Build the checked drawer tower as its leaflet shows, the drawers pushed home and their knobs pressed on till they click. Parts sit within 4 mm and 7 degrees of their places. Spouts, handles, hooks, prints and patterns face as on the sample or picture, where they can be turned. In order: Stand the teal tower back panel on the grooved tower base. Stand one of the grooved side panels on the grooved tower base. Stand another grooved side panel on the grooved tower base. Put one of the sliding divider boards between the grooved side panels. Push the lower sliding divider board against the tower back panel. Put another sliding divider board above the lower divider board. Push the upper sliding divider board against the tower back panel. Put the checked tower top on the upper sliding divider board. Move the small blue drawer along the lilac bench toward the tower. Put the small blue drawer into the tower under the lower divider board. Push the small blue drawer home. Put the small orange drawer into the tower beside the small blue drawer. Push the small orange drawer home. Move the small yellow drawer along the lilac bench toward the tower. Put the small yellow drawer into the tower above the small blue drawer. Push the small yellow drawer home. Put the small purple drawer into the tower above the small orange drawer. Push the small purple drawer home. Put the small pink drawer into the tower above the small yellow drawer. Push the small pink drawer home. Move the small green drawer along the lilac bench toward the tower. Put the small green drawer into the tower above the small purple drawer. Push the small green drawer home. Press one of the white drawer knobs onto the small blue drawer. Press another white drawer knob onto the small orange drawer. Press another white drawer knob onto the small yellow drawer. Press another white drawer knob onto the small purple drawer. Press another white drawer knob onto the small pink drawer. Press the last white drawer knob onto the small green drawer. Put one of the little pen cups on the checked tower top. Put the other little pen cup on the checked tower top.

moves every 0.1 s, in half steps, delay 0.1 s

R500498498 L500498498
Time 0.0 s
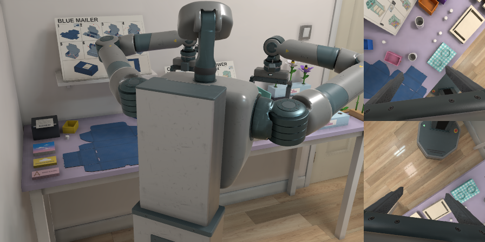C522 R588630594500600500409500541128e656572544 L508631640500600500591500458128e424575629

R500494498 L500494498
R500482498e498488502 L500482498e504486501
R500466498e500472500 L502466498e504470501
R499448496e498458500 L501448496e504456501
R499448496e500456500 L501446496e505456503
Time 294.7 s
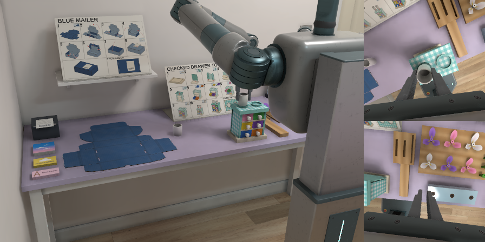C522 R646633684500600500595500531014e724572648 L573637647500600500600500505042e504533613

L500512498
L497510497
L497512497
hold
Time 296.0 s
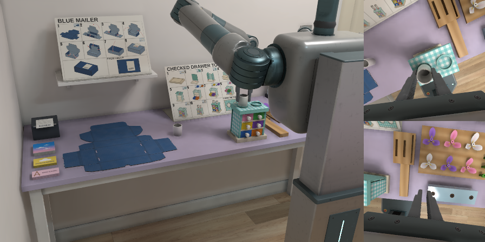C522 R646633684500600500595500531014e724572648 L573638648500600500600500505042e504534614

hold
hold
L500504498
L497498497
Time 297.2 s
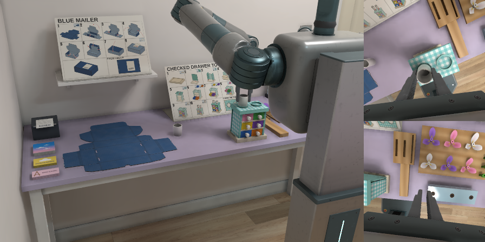C522 R646633684500600500595500531014e724572648 L573638648499600501600501505042e505533614

hold
hold
L497504497
L497498497
L497496497
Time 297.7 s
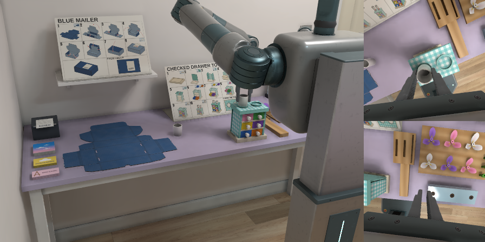C522 R646633684500600500595500531014e724572648 L573638648499600501600501505042e505533614

hold
L497500497
L497504497
L497508497
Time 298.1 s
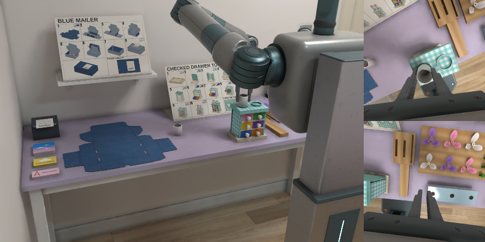C522 R646633684500600500595500531014e724572648 L573638648500600500600500505042e504533613

L497510497
L497512497
hold
hold
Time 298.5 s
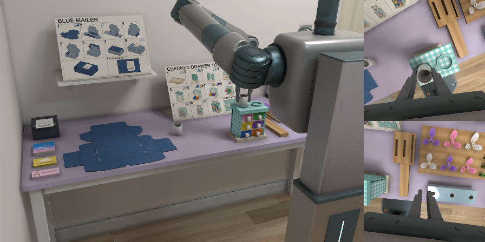C522 R647633684500600500595500531014e724572648 L573638648499600501600501505042e504533614

L497506497
L498500498
L500492498
L500486498
L500482498
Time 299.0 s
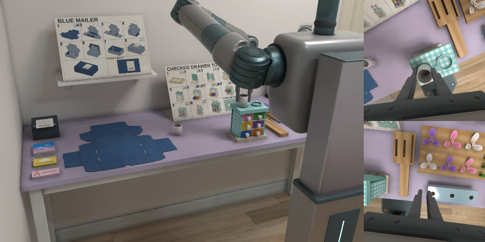C522 R646634684500600500595500531014e724572648 L573637648500600500600500505042e504533613

hold
hold
L499496496
hold
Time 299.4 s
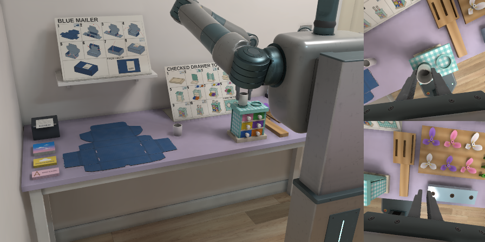C522 R646633684500600500595500531014e724572648 L573636648500600500600500505042e504532613

hold
L499500496498500498500
hold
L500504498
L498508498
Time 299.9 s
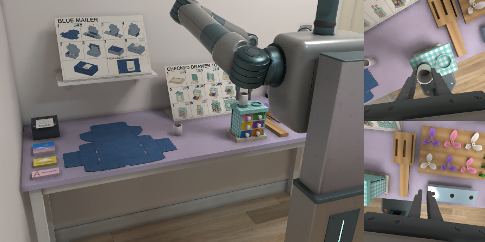C522 R646633684500600500595500531014e724572648 L573636647500600499600500505042e504533613

L498512498
L499514496
L499514496
L500512498
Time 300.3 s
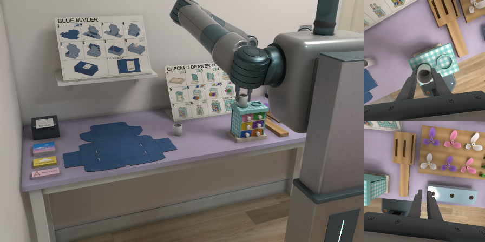C522 R646633684500600500595500531014e724572648 L573638648500600499600500505042e504534614

hold
hold
L500510498498500498500
hold
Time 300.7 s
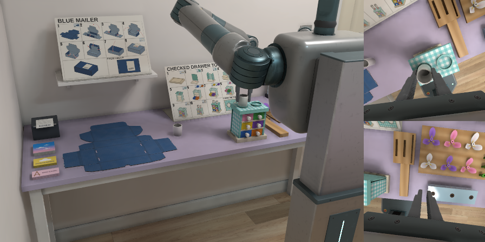C522 R646633684500600500595500531014e724572648 L573638648500600500600500505042e504534614

hold
L500504498
L502498498
L502496498
hold
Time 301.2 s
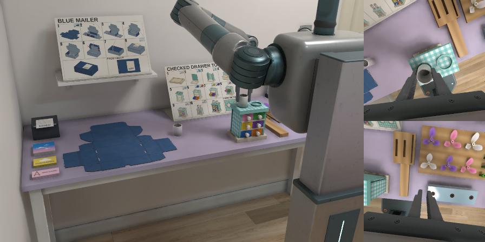C522 R646634684500600500595500531014e724572648 L573638648500600499600500505042e504535614

L502500498e504498501
L500504498
L500508498
L500510498
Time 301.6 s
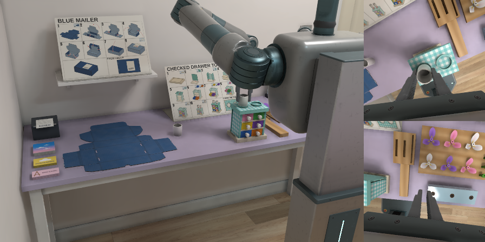C522 R646633684500600500595500531014e724572648 L573638648500600499600500505042e505534614

L500512498
hold
hold
L498502498
L498496498
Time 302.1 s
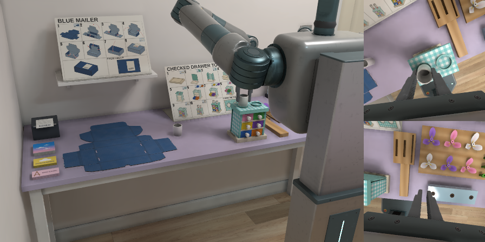C522 R646633684500600500595500531014e724572648 L573638648500600499600500505042e505534614

hold
L498496498
L498500498
L498504498
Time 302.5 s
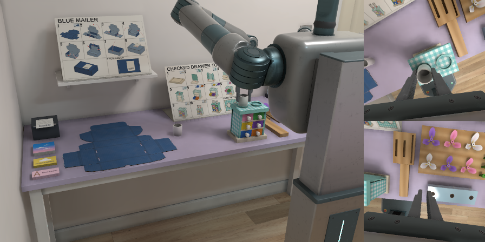C522 R646634684500600500595500531014e724572648 L573638648500600498600500505042e504534614

L498508498
L498510498
hold
hold
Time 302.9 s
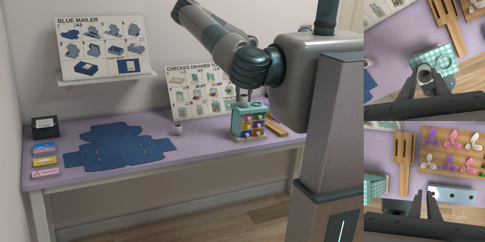C522 R646633684500600500595500531014e724572648 L573638648500600499600500505042e504534614

L498504498
L496496499
hold
hold
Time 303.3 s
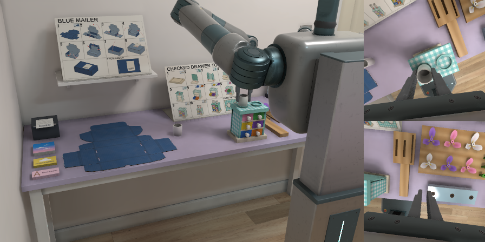C522 R646633684500600500595500531014e724572648 L573638648500600499600500505042e504534614

L497500497
L497504497
L497508497
L497510497
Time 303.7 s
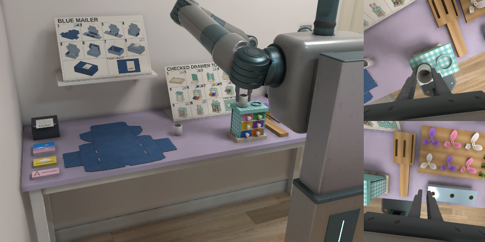C522 R646633684500600500595500531014e724572648 L573638648500600499600500505042e504534613

hold
L498510498
hold
hold
L498504498
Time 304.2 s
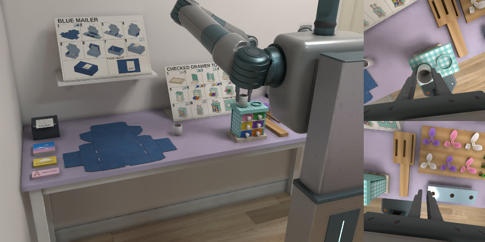C522 R646633684500600500595500531014e724572648 L573638648500600499600500505042e504534614

L500498498
L500492498
L500484498
L500482498
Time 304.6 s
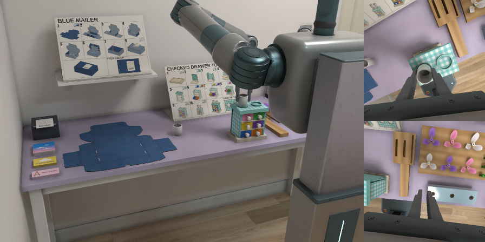C522 R646634684500600500595500531014e724572648 L573637648500600498600500505042e504534614

L499486496
hold
hold
hold
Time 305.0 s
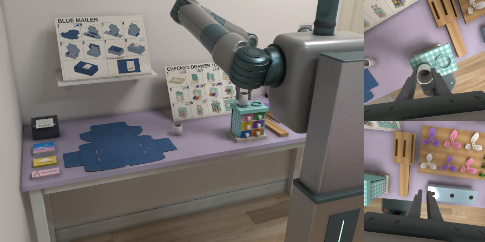C522 R646633684500600500595500531014e724572648 L573635648500600499600500505042e504533613

hold
L497500497
L499502496
L499504496
L499508496
L497510497
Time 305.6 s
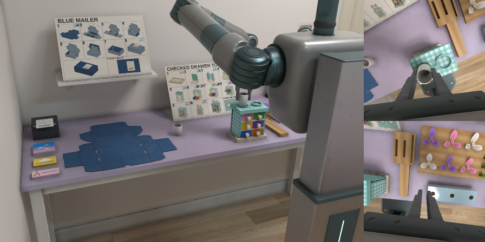C522 R646633684500600500595500531014e724572648 L573636648500600499600500505042e504533613

L497512497
L500512498
L500510498
L500510498
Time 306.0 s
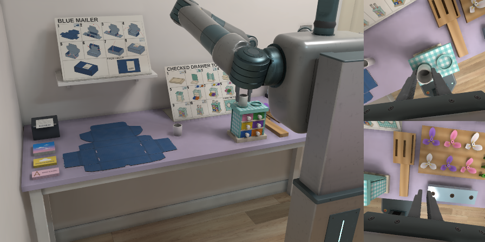C522 R646633684500600500595500531014e724572648 L573638648500600499600500505042e504535614

hold
hold
L500504498
L502496498e504498501
hold
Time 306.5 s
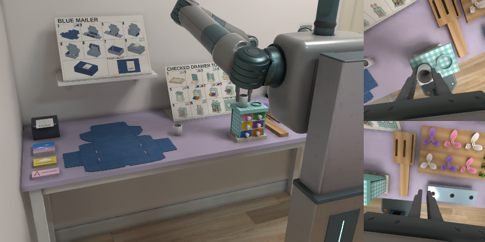C522 R646633684500600500595500531014e724572648 L573638648499600499600501505042e504535614

hold
L500500498
L500504498
L500508498
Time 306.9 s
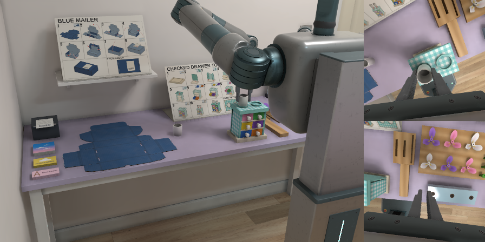C522 R646633684500600500595500531014e724572648 L573638648500600498600500505042e505534614

L500508498
L500506498
hold
hold
L500502498
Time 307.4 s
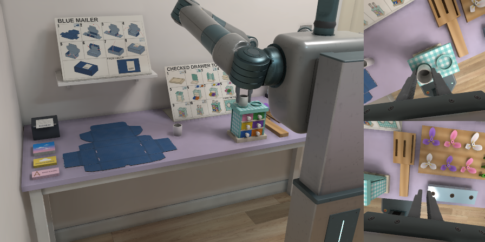C522 R646633684500600500595500531014e724572648 L573639648500600498600500505042e505535614

L498498498502500500513
hold
hold
L499496496500500500500
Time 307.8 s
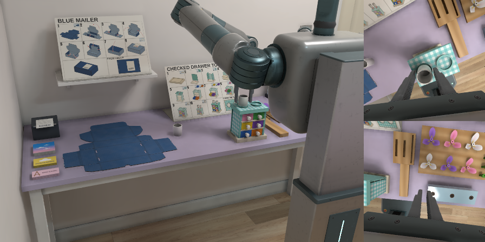C522 R646634684500600500595500531014e724572648 L573639648500600499600500505055e505535614

hold
L500484498
L500470498
L500446498
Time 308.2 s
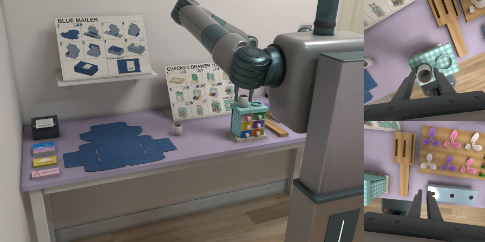C522 R646633684500600500595500531014e724572648 L573637648500600498600500505055e504533613

L495430497
L477434499
L455454502500502500500e468480475
L424482507500504500500e448498469
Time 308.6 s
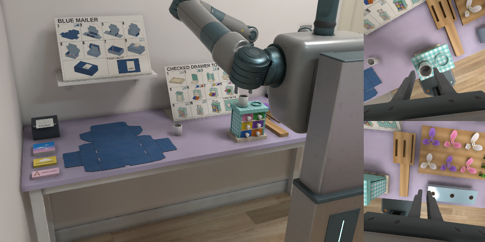C522 R647633684500600500595500531014e724572648 L570626648500600499600500504055e501528610

L397508509500508500500e432516464
L381534508500514500500e421534460
L374552506500518500500e421546460
L376564503502518500500e426554461
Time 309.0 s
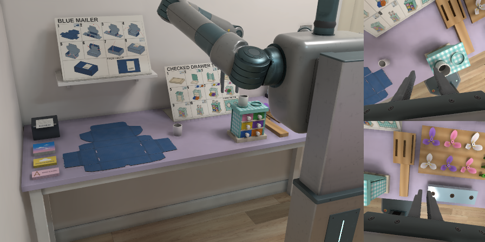C522 R646633684500600500595500531014e724572648 L554629650500600499600500499055e492530604

L378566505502518502500e430554461
L378568505502518502500e436556461
L378568505502516502500e442556462
L378572505500512500500e446556461
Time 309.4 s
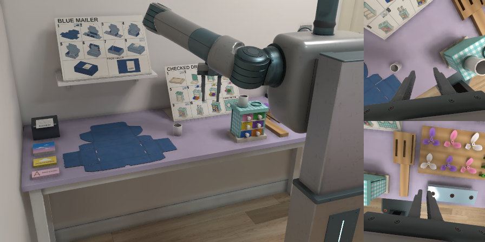C522 R646633684500600500595500531014e724572648 L533641651500600499599500487055e479539597

L380572506502510500500e456556467
L382574506502508502500
L384574506502508502500
L395574505500506502500
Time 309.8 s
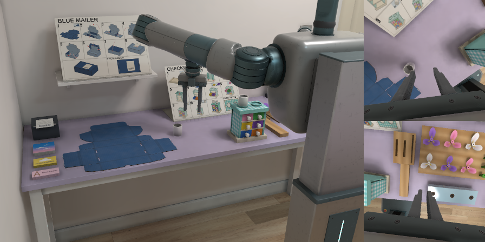C522 R646633684500600500595500531014e724572648 L509656653501600500598499481055e468551588

L411570506500506502500
L443560503
L471546500
L492526500
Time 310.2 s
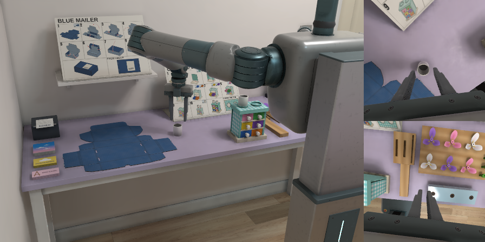C522 R646633684500600500595500531014e724572648 L498666654500600499598500478055e465557586

hold
hold
hold
hold
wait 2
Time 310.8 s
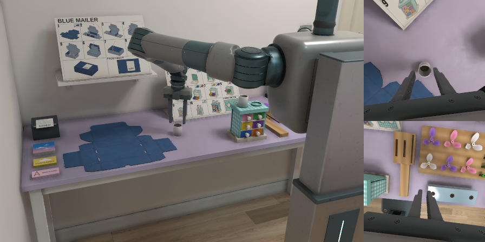C522 R646633684500600500595500531014e724572648 L497669654500600500598500478055e465560587

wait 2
L502512498
L502526498e509514512
L502544498502498500500e509522512
L502550498
L501542496
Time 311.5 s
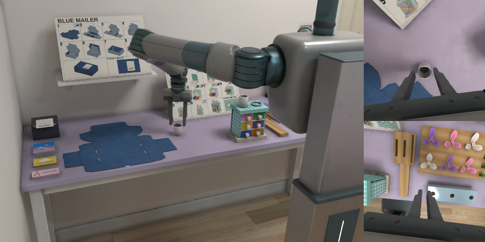C522 R646633684500600500595500531014e724572648 L497674654500600500598500479055e466562588

L502526498
hold
hold
L500500498
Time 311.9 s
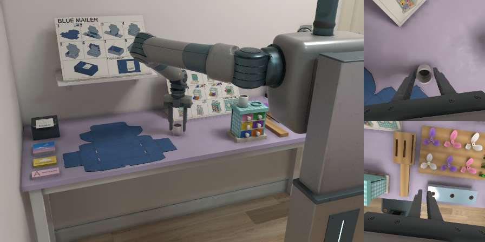C522 R646633684500600500595500531014e724572648 L497679654500600500598500479055e467565589

L500498498500500500481
hold
hold
hold
L502498498500500500493
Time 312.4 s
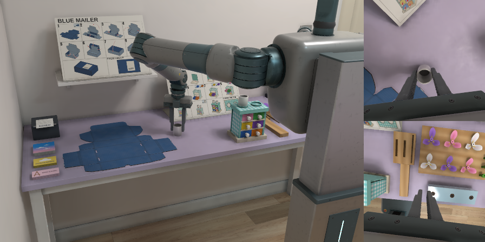C522 R646633684500600500595500531014e724572648 L497679654500600500598500479043e467565589

L502498498500500500504
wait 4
L500484498
L502468498
L508444500
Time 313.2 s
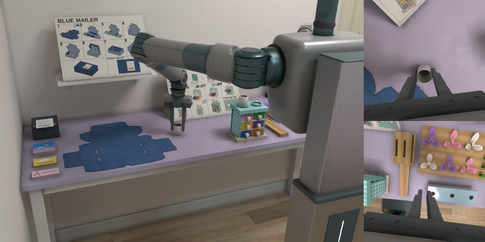C522 R646633684500600500595500531014e724572648 L498678654500600500598500479043e467565589

L522428499
L550414503
L574408508e524446523
L593404512e534444533
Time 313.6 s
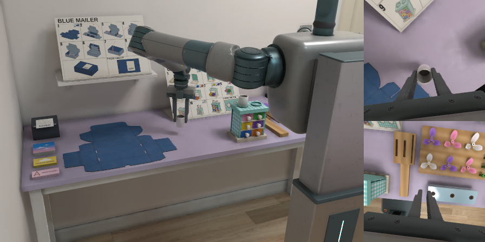C522 R646633684500600500595500531014e724572648 L503665655500600501598500479043e466558588

L599402512e541442538
L601402510e543442535
L599402511
L601404510
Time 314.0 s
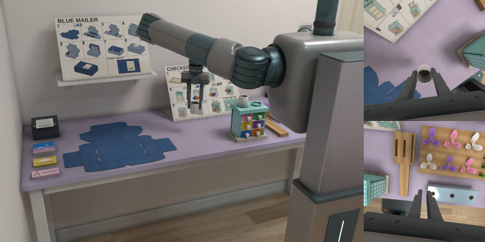C522 R646633684500600500595500531014e724572648 L520648657500600501598500479043e472547593

L605408509
L610416506e563452541
L615422503e569454544
L621432501500502498500e576456544
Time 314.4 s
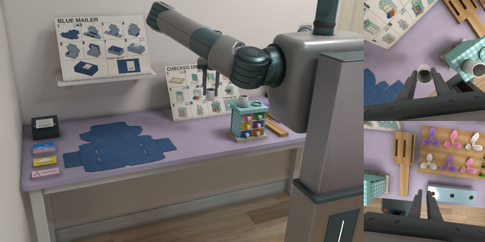C522 R646633684500600500595500531014e724572648 L541631659500600500598500479043e485535601

L625440498
L628452496
L632460493
L631468491e595480546
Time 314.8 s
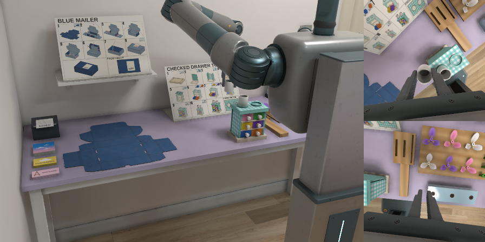C522 R646633684500600500595500531014e724572648 L560623659500600500598500478043e495530607

L629476489e598484543
L615502482500500500500
L595534476
L568562472
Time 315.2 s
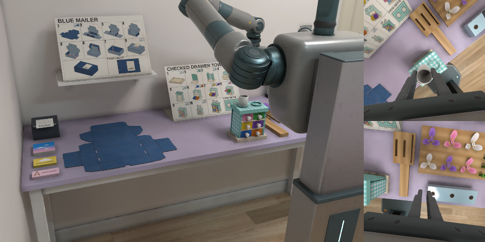C522 R647634684500600500595500531014e724572648 L583621657499600500598501478043e512526614

L545576473
L524566480
L510550488e511528514
hold
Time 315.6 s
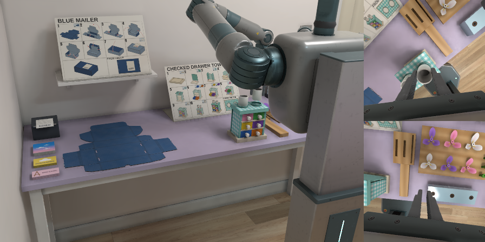C522 R646633684500600500595500531014e723572648 L591633654500600500598500478043e519533619

L499510496
hold
hold
hold
hold
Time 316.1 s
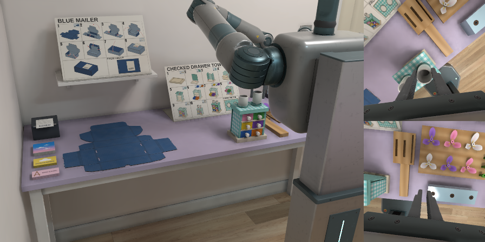C522 R646633684500600500595500531014e724572648 L591635653500600500598500478043e520534620

hold
L497498497
hold
hold
L497498497
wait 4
L500500498
L500502498
L499504496
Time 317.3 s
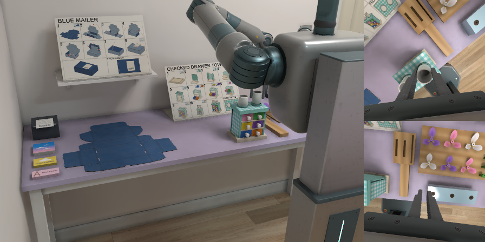C522 R646633684500600500595500531014e724572648 L590635653500600500598500478043e520534620

L499508496
L499510496
L499512496
L498510498
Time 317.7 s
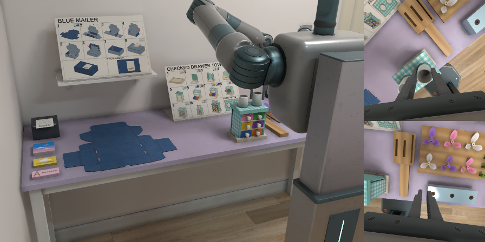C522 R646633684500600500595500531014e724572648 L590637653500600500598500478043e520535620

L498508498
L498506498
hold
hold
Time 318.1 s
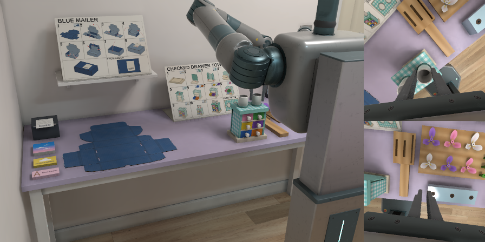C522 R646633684500600500595500531014e724572648 L590638653500600500598500478043e520536621

L499500496
L499498496500500500512
hold
hold
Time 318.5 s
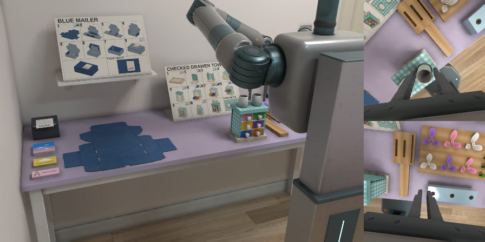C522 R646634684500600500595500531014e724572648 L590639653500600500598500478055e520536621

hold
R499496496500500500540 L500494498
R499498496500500500540 L500484498
R500498498500500500540 L498470498
R500498498500500500540 L497448497
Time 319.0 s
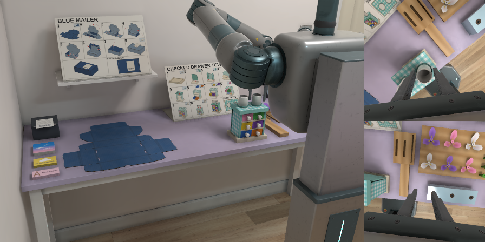C522 R646633684500600500595500531067e724572648 L591637653500600500598500478055e520535620

R500498498500500500540 L495434495
R499496496500500500515 L484438491e486466483
L466454487500500500540e471474480
L435474478500500500540e444482472
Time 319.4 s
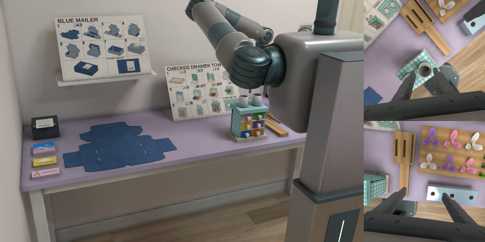C522 R647634684500600500595501531110e724572648 L590628653500600500598500478055e518530618

L409484469500500500540e422488462
L386488466500500500515e400490449
L375490465e395498442
L370492468e393504436
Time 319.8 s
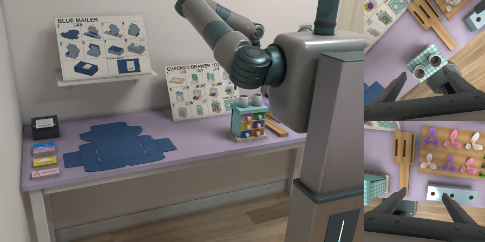C522 R647633684499600500595501531110e724572648 L576625649500600500598500478110e506526611

R500498498 L368496470498500500500e397508433
L368498477e402512430
L366500479e408514429
L364502479e413518425
